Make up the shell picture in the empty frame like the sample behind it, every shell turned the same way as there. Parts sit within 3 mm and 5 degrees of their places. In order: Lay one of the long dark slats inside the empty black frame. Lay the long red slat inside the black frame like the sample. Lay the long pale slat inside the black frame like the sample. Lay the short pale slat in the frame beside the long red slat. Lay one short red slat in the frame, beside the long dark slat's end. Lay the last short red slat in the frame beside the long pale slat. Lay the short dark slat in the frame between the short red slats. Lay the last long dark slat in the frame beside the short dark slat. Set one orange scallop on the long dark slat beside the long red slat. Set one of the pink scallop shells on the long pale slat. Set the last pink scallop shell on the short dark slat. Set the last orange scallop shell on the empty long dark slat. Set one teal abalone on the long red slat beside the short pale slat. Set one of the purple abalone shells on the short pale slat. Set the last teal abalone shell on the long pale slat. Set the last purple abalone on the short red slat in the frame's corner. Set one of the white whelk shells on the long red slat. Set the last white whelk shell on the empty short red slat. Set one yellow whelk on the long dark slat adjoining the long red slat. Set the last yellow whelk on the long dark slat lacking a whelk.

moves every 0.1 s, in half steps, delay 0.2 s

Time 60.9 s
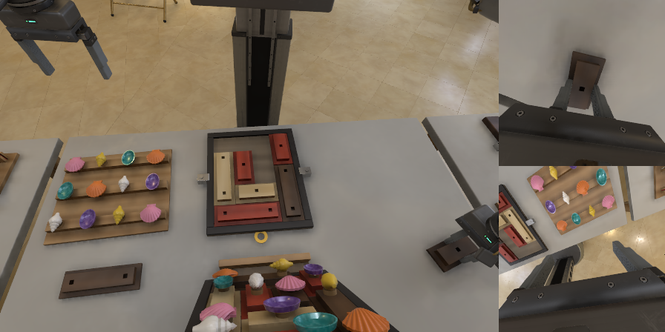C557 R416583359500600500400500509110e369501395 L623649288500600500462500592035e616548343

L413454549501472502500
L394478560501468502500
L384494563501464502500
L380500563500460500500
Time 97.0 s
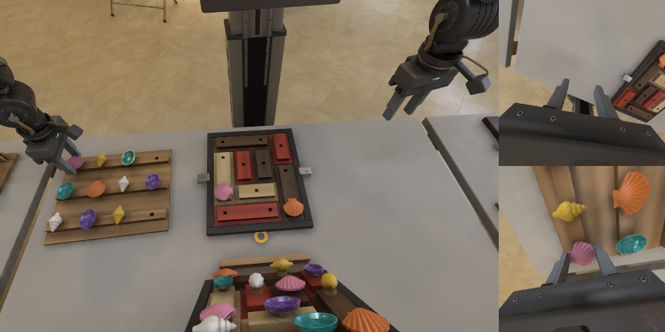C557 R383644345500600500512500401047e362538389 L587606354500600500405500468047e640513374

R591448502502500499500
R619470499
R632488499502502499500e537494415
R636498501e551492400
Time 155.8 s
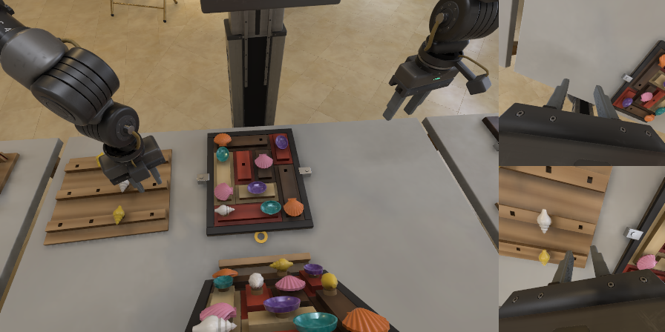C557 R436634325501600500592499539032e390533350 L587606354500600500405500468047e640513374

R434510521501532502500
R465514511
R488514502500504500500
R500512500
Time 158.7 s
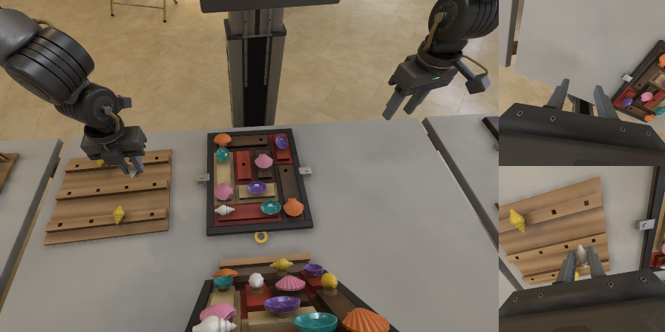C557 R438631333500600500599500511023e391532350 L587605354500600500405500468047e640513374

R621500528e608504435
R623498527501502497500e617504443
R623500527501504497500
R623502527
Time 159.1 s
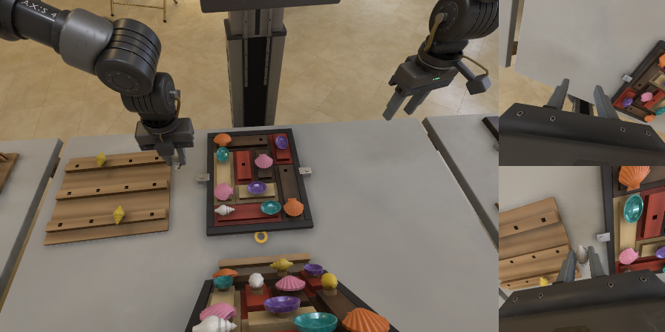C557 R464630339499600500599501510023e414534336 L587605354500600500405500468047e640513374

R616506526500502500500
R607514522
R582526518
R553534512
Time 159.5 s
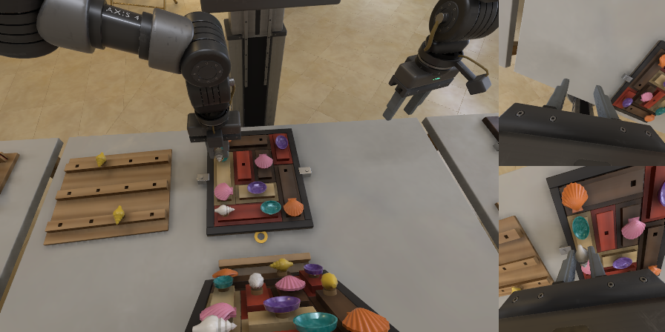C557 R486631344500600500600500508023e433536331 L587606354500600500405500468047e640513374

R524530505
R505520502
R498512501
R498508501e497500499
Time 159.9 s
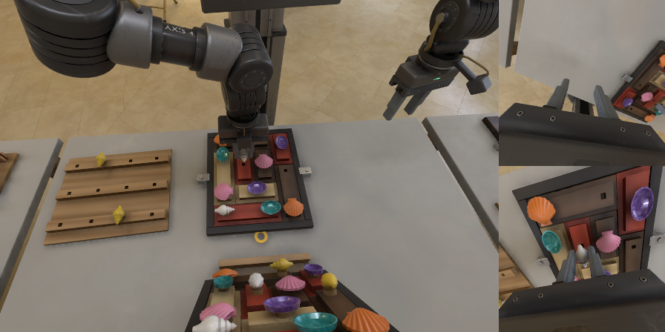C557 R499637346500600500600500508023e447542330 L588606354500600500405500468047e640513374

R500506500
hold
hold
hold
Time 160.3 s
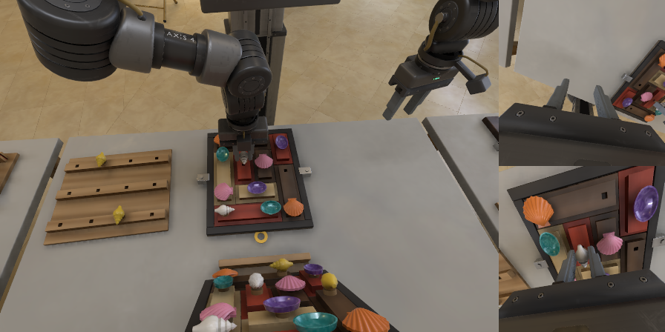C557 R498639347500600500600500508023e447543330 L587605354500600500405500468047e640513374

hold
R498502501
R498506501
R498510501
R500510500
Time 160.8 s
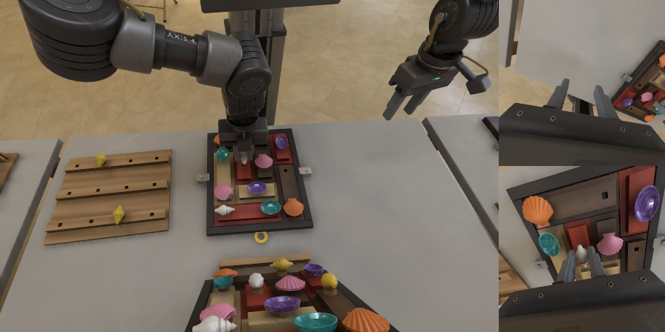C557 R498640347500600500600500508023e447543330 L587606354500600500405500468047e640513374

R500510500
R500510500
hold
hold
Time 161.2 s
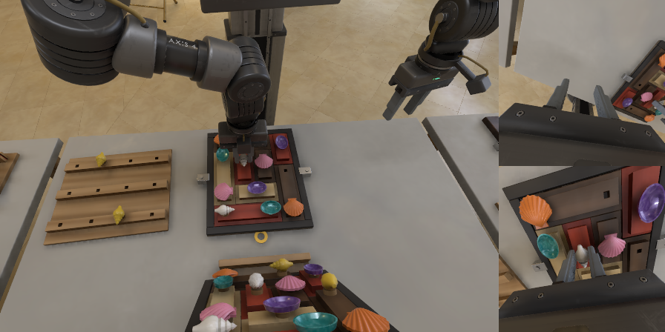C557 R498642347500600500600500508023e447545330 L587606354500600500405500468047e640513374

R500500500
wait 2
R500506500
R500510500
hold
R500502500500500500510
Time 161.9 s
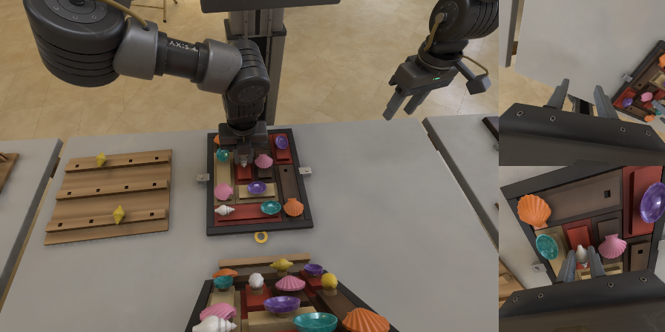C557 R498643347500600500600500508023e447546330 L587605354500600500405500468047e640513374

R500502500500500500506
hold
hold
R498496501
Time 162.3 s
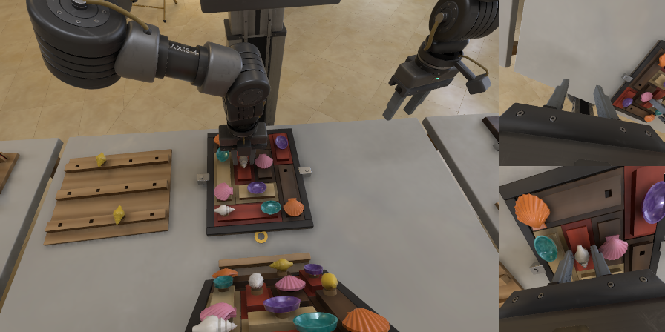C557 R498644347500600500600500508029e447547330 L587606354500600500405500468047e640513374

R498482501
R496466497500506500500
R477456488500528500500
R452454476500552500503
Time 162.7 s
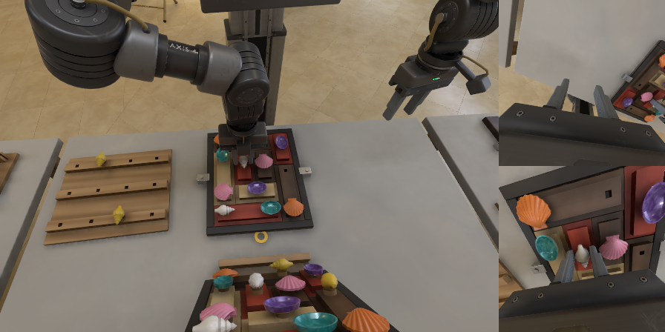C557 R498643347500600500600500508029e447546330 L587606354500600500405500468047e640513374

R430468466500574500500
R420486460500588500500e411484513
R420496460500594500500e416492518
R426498462500594500500e422498521
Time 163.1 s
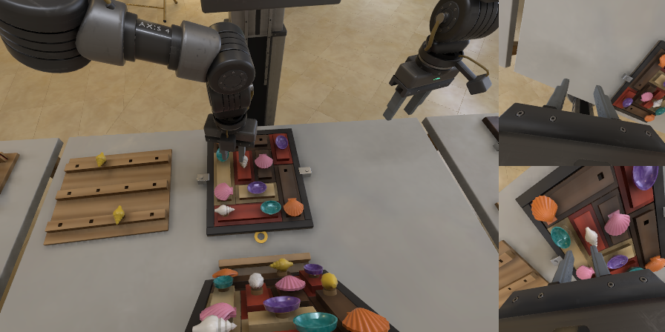C557 R488634341500600500594500467032e431539331 L587606354500600500405500468047e640513374

R429500464500594500500e426500523
R429500464500594500500
R429500464500594500500
R430500466500594500500
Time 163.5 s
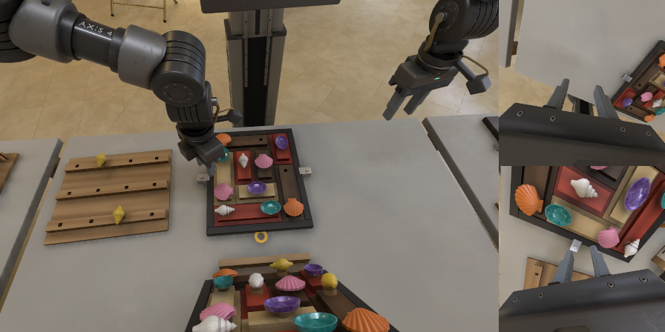C557 R474633334500600500560500420032e419539334 L587605354500600500405500468047e640513374

R432500465500596500500
R432500465500594500500e453500527
R432500465500594500500e455494526
R429500464500596500500
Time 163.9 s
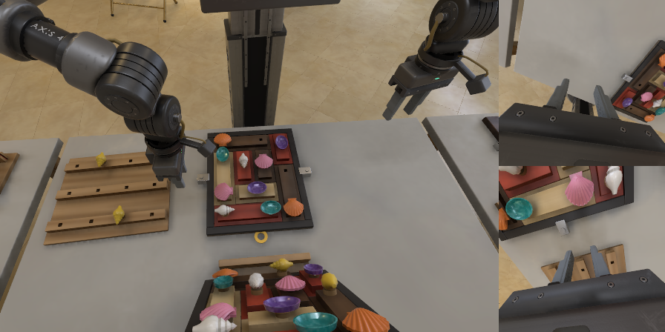C557 R459634326500600500495500400032e406540340 L587605354500600500405500468047e640513374

R427500463500596500500
R425496460500594500500
R417502459501594502500
R416504458501590502500
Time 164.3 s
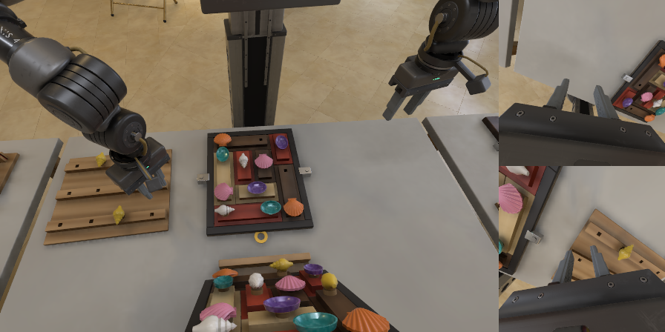C557 R443633318501600500427500432032e395540347 L587605354500600500405500468047e640513374

R427508463498570501500
R442508471498544501500
R468512484500520500500
R490514494
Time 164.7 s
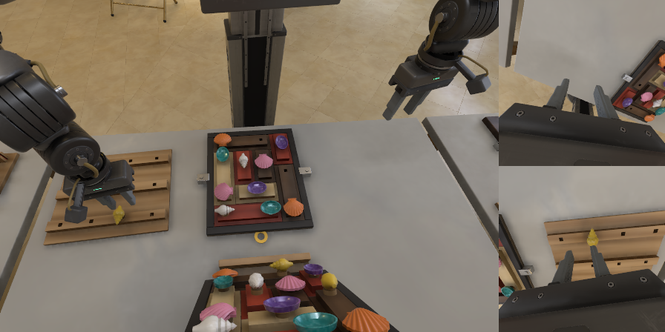C557 R428634310500600500402500479032e390541351 L587605354500600500405500468047e640513374

R500512500e502500499
R502508499
R502504499
R501504502
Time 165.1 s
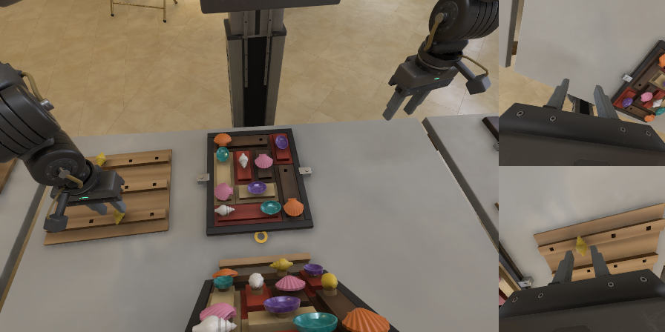C557 R424637308500600500401500488032e390542351 L587606354500600500405500468047e640513374

hold
hold
hold
R500514500
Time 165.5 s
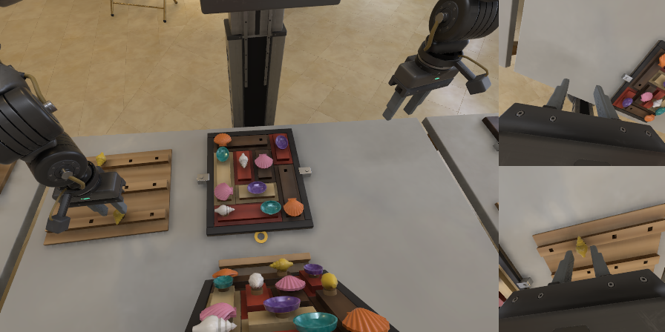C557 R424638308500600500401500488032e390543351 L587605354500600500405500468047e640513374

R500530500
R500534500
R500526500
R500516500
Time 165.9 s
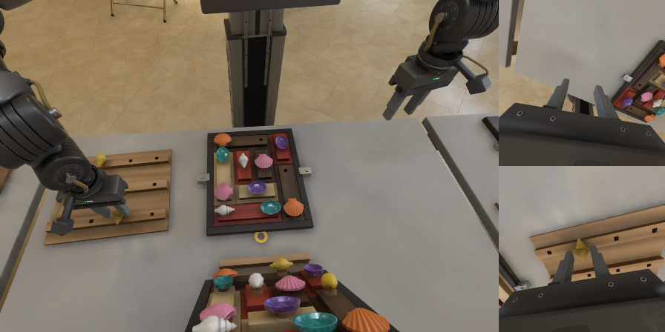C557 R424643308500600500401500488032e391545350 L587605354500600500405500468047e640513374

R500506500498500501487
hold
hold
hold
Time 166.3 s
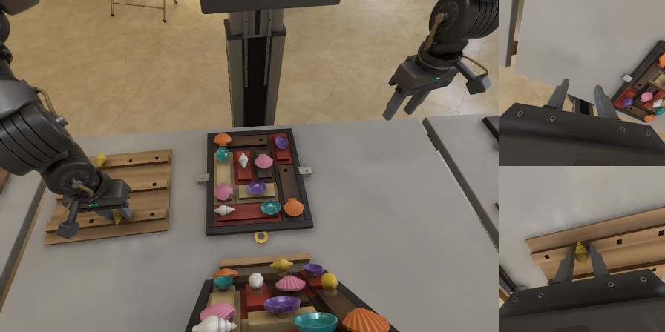C557 R424645308500600500401500488023e392546350 L587605354500600500405500468047e640513374

hold
R501494502
R501484502
R501464502500494500500
R509446504500484500500
R544440512502460499500
